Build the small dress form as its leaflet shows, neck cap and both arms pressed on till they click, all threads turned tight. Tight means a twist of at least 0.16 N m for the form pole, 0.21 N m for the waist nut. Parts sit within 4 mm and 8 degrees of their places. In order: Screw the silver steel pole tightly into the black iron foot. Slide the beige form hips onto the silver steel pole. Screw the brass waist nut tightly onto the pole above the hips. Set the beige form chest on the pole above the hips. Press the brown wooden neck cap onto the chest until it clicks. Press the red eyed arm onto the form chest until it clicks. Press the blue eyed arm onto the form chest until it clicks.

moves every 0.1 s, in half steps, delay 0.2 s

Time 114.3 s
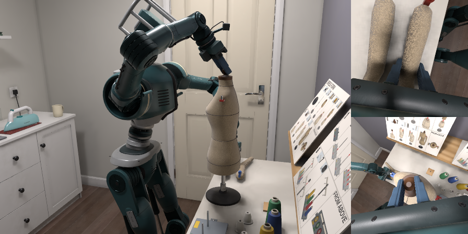C515 R541531522556580521533501406022e470507451 L556655585489594467405500532033e547566666

L493390480473520529500e486472522
L490378476466524534500e488480518
R500498500 L488376475463526535500e495486509
R495490497 L488370471460526535500e503492499
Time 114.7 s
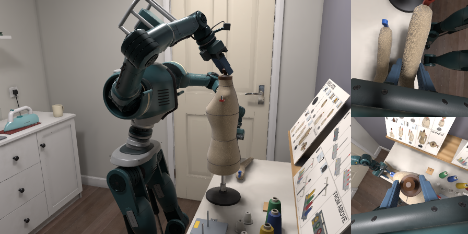C515 R541531522556581520533500406046e471507452 L555634582471585456410492543033e545560671

R489478499500498500500 L488370471458524536500e507498492
R483462511500494500500 L490372472456522535500e512500486
R481452531499490502490 L492372473456520535500
R491458563499482502500 L493370471456520535500
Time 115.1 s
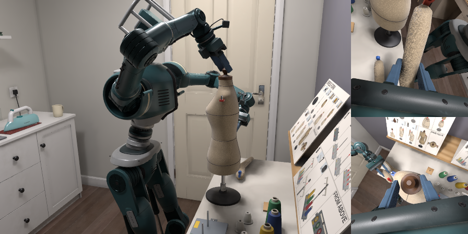C515 R540528522555581520534500406046e470506452 L553607577444559442423487562033e545558671

R503474590500476500500 L495370472456518535500
R518498610502472501500 L495380475458514532500
R525514614502472501500 L495396479461512529500e518504476
R526520612501472498500 L497424485472508521500e516500479
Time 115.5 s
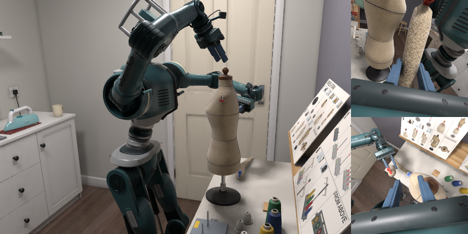C515 R539521537551581527547500412036e475501458 L551580571425524438435492575033e548559667

R524518602501476498500e554490559 L499452490483506514500e509504487
R518512576501482498500 L500478496492502507500
R511506547501488498500
R504502518 L498500499
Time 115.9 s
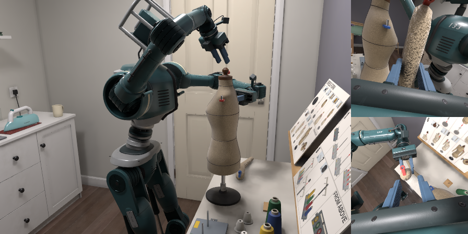C515 R544524559545581537563500422036e488499471 L551565568420503440440498580033e551560663

R502500505
L500500500
R500500500
R500502500
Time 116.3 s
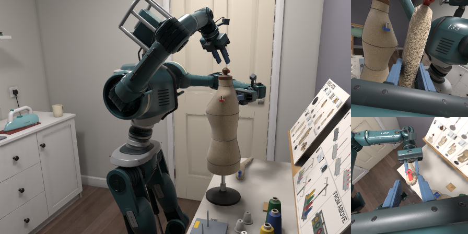C515 R545525563544581539565500424036e492498475 L551565568420502440440498580033e551560663

R505508503
R510520510500502500500
R518532517
R523540521498502499500 L500500500
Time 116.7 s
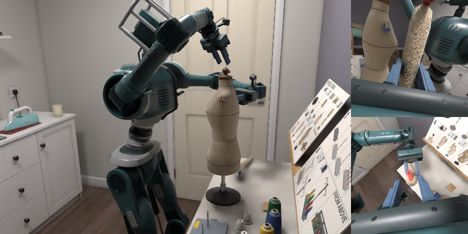C515 R545526564545581539565500424036e492498476 L551565568420502440440498580033e551560663

R522536519
R515528515
R509520509
R506514506
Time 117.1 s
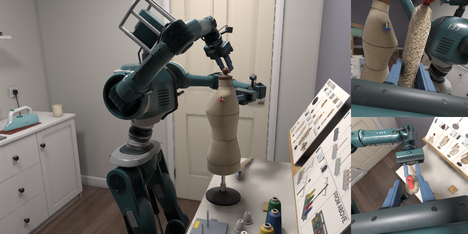C515 R550533568545581537564499423036e496499479 L551565568420502440440498580033e551560663

hold
R502502501
R500500500500500500464
hold
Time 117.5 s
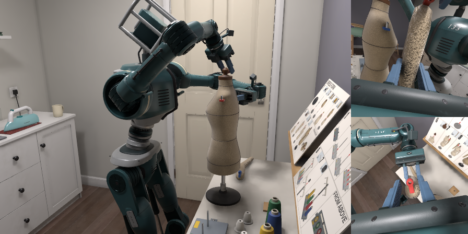C515 R551536569545581537564499423036e497500480 L551565568420502440440498580033e551560663

hold
hold
hold
hold
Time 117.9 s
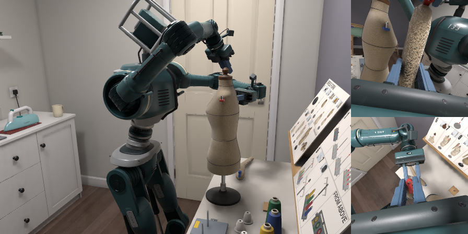C515 R551536569545581537564499423014e497500480 L551565568420502440440498580033e551560663

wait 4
L500500500500500500527
hold
hold
hold
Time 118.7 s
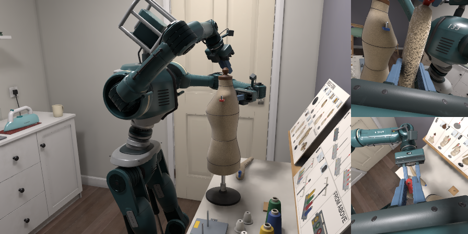C515 R551536569546581537564499423014e497500480 L551565568420502440440499580037e551560663

hold
hold
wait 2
L505500503
L513500509
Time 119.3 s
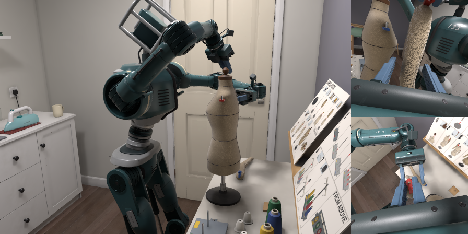C515 R551536569545581537564499423014e497500480 L551565568420502440440498580060e551560663

R493500496499500502500 L528502520502500501500
R479502489498496504500 L544504533503500499500
R453504474494492503500 L555520541508498493500
R424508456490486506500 L555544541518494487500
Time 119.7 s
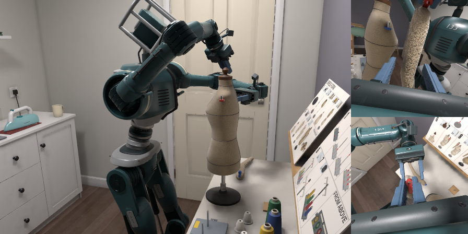C515 R550536568545581537564499424014e497500480 L555565571420502440440498580060e551560663

R401510439487482507500 L548574537529490480497
R390512426486478508500e442510430 L538604530540488472500e494488511
R392514414484478509500 L528626524549484465500e492486514
R400514403484476512500 L521632520550480463500
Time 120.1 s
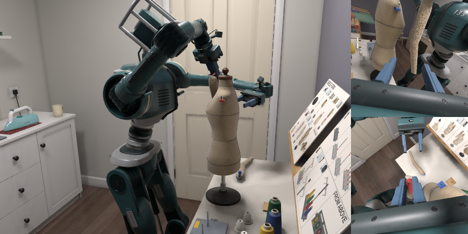C515 R533538558538585535572496431014e491501471 L566576580425520438435492576057e551559663

R419514394485476510500 L515632515548478462500
R439514385487476511500 L510634510546478461500
R468514375487476511500 L507634508546476461500
R499514372487476511500e450560450 L507630508544474460500e494498506
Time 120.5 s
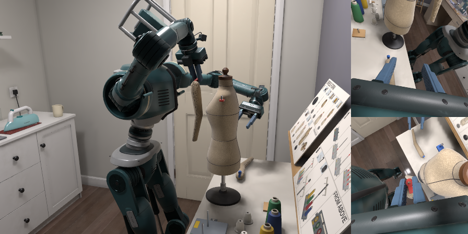C515 R514541538527591531583495444014e478508454 L570604583444560442422486561057e548558667

R525512379487476511500e468548467 L508622507542474461500
R544510390489478512500e492536482 L509614505538474464500
R549508415491482509500e507524492 L510590503528480470500
R541506441494486506500e512512499 L508562502519486478500
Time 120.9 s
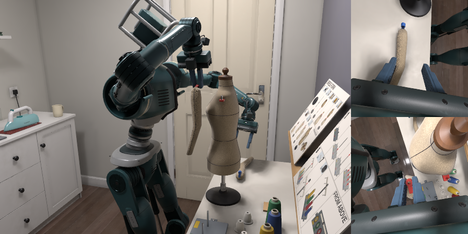C515 R515543512514595527592498460014e467521443 L571631585473587458409493542057e547558668

R524502468496492503500 L505532503509492487500
R511500488 L501512503
hold
L500500500
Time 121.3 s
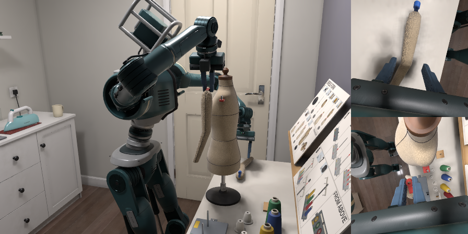C515 R522544501508597524595500468014e469524442 L573643585489594467406501533057e549560665

hold
R503500499 L499506497502498501500
R507500499 L502516492
R517502498498500499500 L501534485
R529502497 L500552479
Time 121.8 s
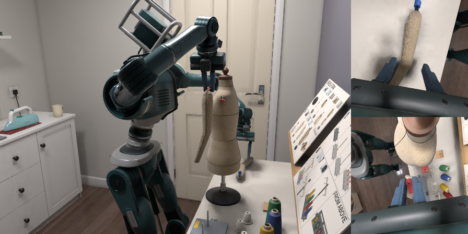C515 R522544501509597524595500468014e469524442 L572644585489594468405500532057e550560665

R537504499498498499500 L497558480502498501500
R539506499496498498500 L496550482
R535510498 L496536486
R525512500498500499500 L497522494
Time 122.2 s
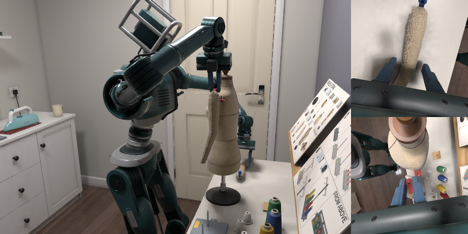C515 R529545501509597523595499468014e472524443 L572654581489594469405499531057e552565660

R514516499 L499510497498500499467
R505516498
R503516499
R500510500
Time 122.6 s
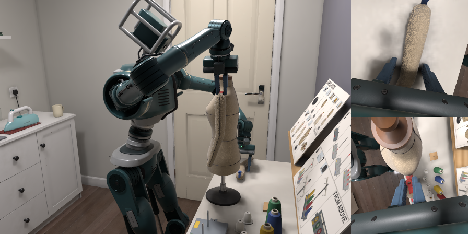C515 R533548501509597522595498469014e476524445 L572658579490594468405500531051e553568657

R500506500
hold
hold
hold
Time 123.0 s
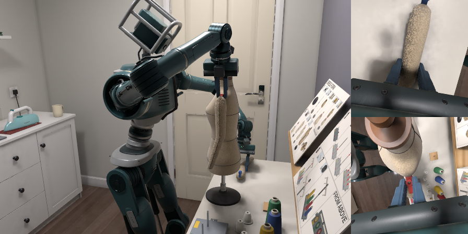C515 R534550501510597522595498469014e476525444 L572658579490594468405501531033e553568657

R500504500
R500510500
R500516500
R500518500
R500516500
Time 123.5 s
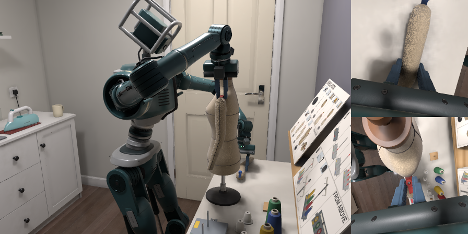C515 R534551501510597522595498469014e476526444 L572658579490594468405501531033e553568657

R500520500
hold
hold
R502520501
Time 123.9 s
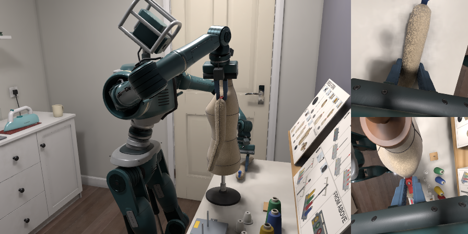C515 R533552501510597522595497468014e475527443 L572658579490594468405501531033e553568657

hold
hold
R501526503
R501530503
R502532501
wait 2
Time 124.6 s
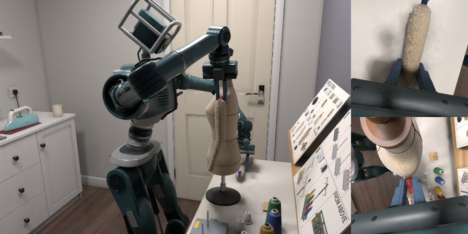C515 R533552501511597522595497468014e475527443 L572658579490594468405501531033e553568657

hold
R503538504
R503542504
hold
R503542504
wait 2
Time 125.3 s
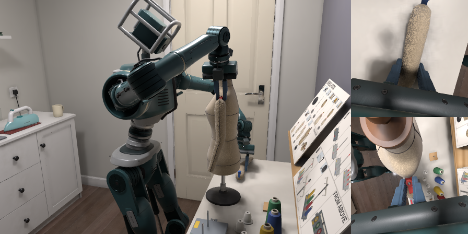C515 R533552500511597522595496468014e475527443 L572658579490594468405501531033e553568657

R504530505
R504518505
R504510505
R503502504499498502510
R502500501500498500508
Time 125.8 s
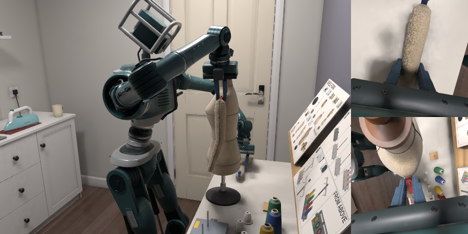C515 R533552500510597522595497468014e475527443 L572658579490594468405500531033e553568657

R502500501500500500500
hold
hold
R500498500
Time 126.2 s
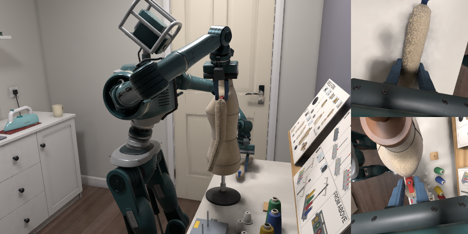C515 R533552501509597522595498469022e476527444 L572658579489594468405500531033e553568657

R500494500500500500478
hold
hold
hold
hold
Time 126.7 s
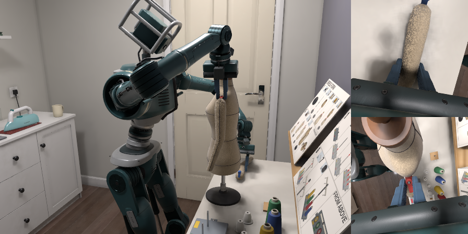C515 R533551501509597521595498469014e476526444 L572658579489594468405500531033e553568657

R501504498e494496499
R501510498
R500516500
R502522501
hold
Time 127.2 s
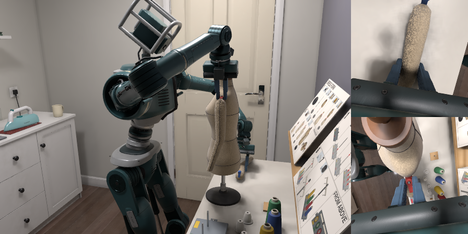C515 R533551501509597522595498469014e475526444 L572658579490594468405500531033e553568657

hold
R501516503 L501492498
R501510503 L501478498
R502506501 L500452496497504505500
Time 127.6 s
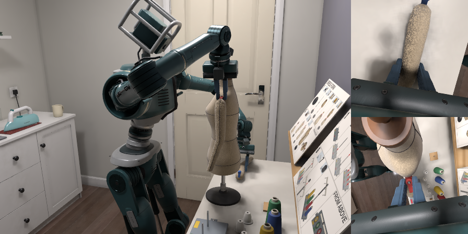C515 R533551500510597522595497469014e475526444 L572658579490594468405500531033e553568657

R502500501499500502522 L494428494493510510500
L487402491486518517500
L482386488479526525500e494466519
L476378485473530529500
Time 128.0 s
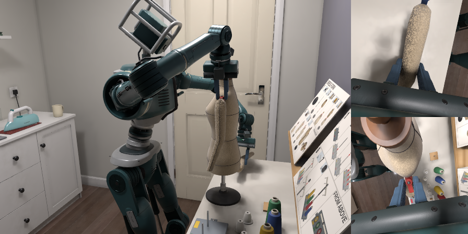C515 R534551501509597522595498469022e476526444 L571646579483592465407497536033e552565660

R498498499 L474374481469532531500
R498490499 L471374482467532532500
R496476498501498498500 L469372481464532533500
R489458503498486495500 L469374481463530530500
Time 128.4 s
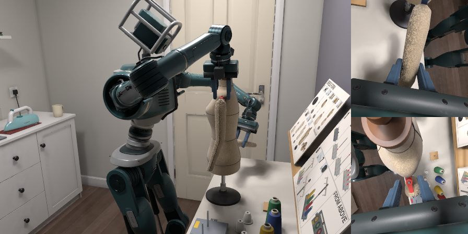C515 R533551501509597521595498469036e476526444 L565620575457578455419488557033e551559663

R480442512497470489500 L469372481463528530500
R472438535494446478500 L469370481460526531500e510494485
R469440558490426472500 L471372482460524531500e511492483
R476448578486412467500 L475380484462520527500e513496480
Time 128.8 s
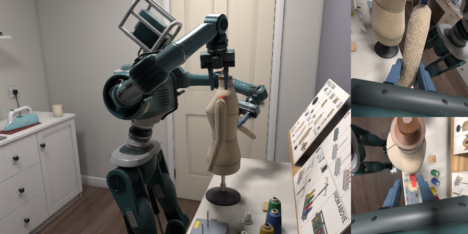C515 R530541502512597522598492484036e476523445 L559593572432553449435490576033e552558662

R487456591482406465500 L478394486466516525500e509504484
R504468598481406464500 L485424490473512520500e507504488
R521478600479408463500 L491454495483508514500
R534484600476408464500e565478565 L496478498
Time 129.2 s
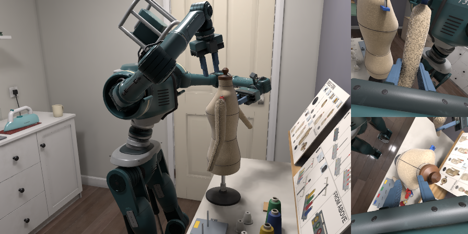C515 R526530519522595521583471547036e481517450 L554569569418526449448501585033e554557658

R540488602472408464500e562478570 L498492499497500501500
R542490603470406463500e561482576
R543490601468408462500 L500502500
R541488593469416465500
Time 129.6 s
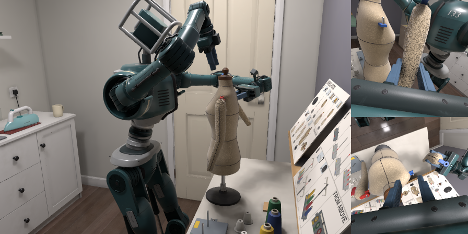C515 R533527541532592521526470592036e495512464 L553565568416520450450504586033e555558657

R535490583469426469500
R524490561476446478500
R516494538484466484500
R507496517493484492500
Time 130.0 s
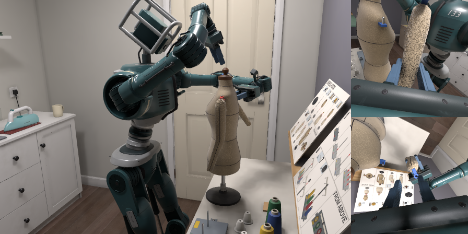C515 R541525559541589521466494594036e505510480 L553565568416520450449504586033e555558657

hold
hold
hold
R504512500
R511522504
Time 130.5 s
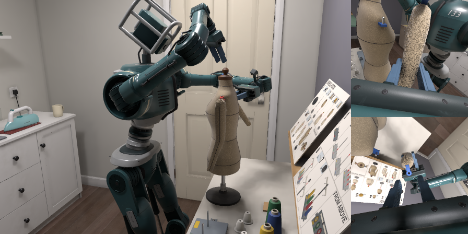C515 R542524563544588521456500590036e507508485 L553565568416520450449504586033e555558657

R517534507501502498500
R519540510
R519538510
R517532507
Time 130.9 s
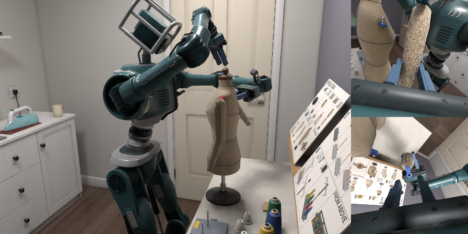C515 R544528564544587521457500590036e508510485 L553565568416520450449504586033e555558657

R511522506
R505514503
R504506502
hold
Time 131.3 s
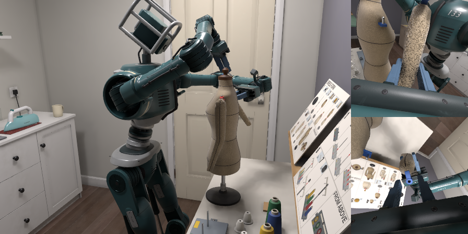C515 R548535565544587521457500590036e510514485 L553565568416520450449504586033e555558657

hold
R500500500500500500464
hold
hold
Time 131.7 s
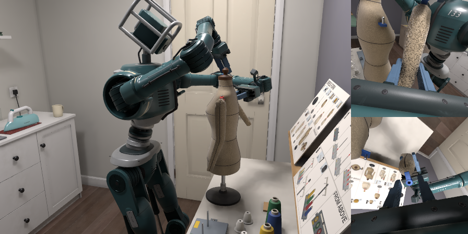C515 R548536566544587521457500590036e510514485 L553565568416520450449504586033e555558657

hold
hold
hold
hold
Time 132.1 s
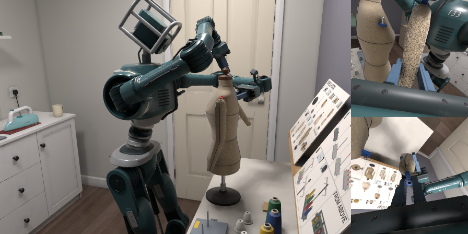C515 R548536566544587521457500590014e510514485 L553565568416520450449504586033e555558657

hold
hold
hold
L500500500500500500527
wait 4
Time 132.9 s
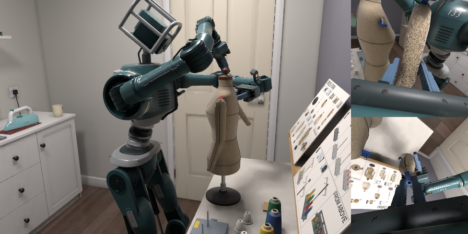C515 R548536566544587521457500590014e510514485 L553565568416520450449504586049e555558657

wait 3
L505498503
L512498507
R499500497502506501500 L527494517
R497502494506516506500 L546492528503498499500
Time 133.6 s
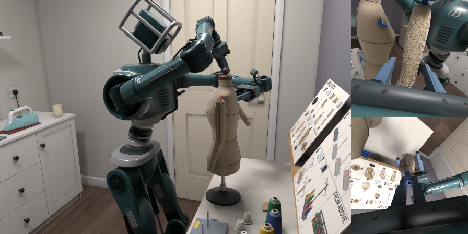C515 R548536566544587521457500590014e510514485 L553565568416520450449504586060e555558657

R494506490513534514500 L553494540511490497500
R491508484521556525500 L552500551520478493500
R487510477527576530500 L541512563533464486500
R487512474528588533500 L526526573544448481500
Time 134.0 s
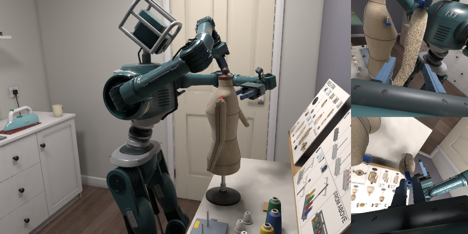C515 R548536564543588520469494595014e510514485 L561564574418522448447502585060e555556657

R485512474525594534500e489486492 L512534579550434479500
R483512473522596535500 L501538578549426481500
R483512473519596533500 L494540579543424480500
R486512472515598531500 L489540578537420482500
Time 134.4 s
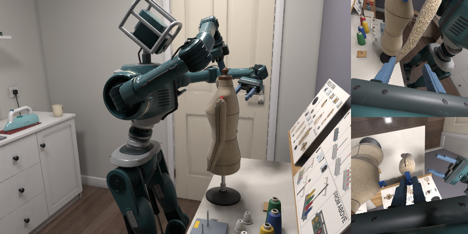C515 R545539559532594515532475591014e509513483 L568568589443548433420488559060e542551675

R486512472512598529500 L490536577530420482500
R485512474510600528500 L490532572523424483500e367502548
R485512474506596526500 L494526558517440486500e394506531
R487510474504592522500 L497516539509460491500
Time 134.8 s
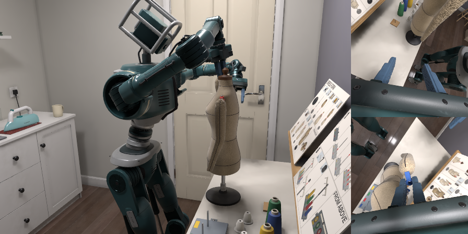C515 R542541553518598509587480544014e506510482 L566577605492572431400491501060e514549692

R491508479499576518500 L498510524505476496500
R494506485498552512500
R497502494499530506500
hold
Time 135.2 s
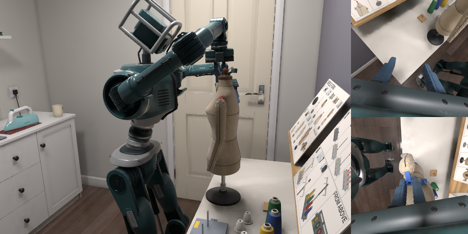C515 R539544548506600505598495482014e504508480 L565581614520576439405499468060e497549696

hold
R500500500
hold
R502500496e496494500
R506500494502500501500
